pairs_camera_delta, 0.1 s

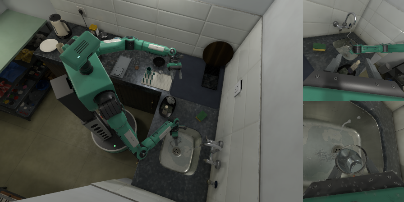R 219 356 1356, 18 92 36, -15 38 -91, 59. L 203 -187 1255, 16 98 -7, -90 11 -42, 69. Base. Camera 2223, 4 -42 -91

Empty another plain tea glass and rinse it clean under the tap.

R: position x=-3 y=-9 z=+6 rotation rx=+13.9 ry=-0.2 rz=+7.9 grip=-10 | L: position x=+0 y=+0 z=+0 | base forward=+0 left=+0 turn_left=+0.0
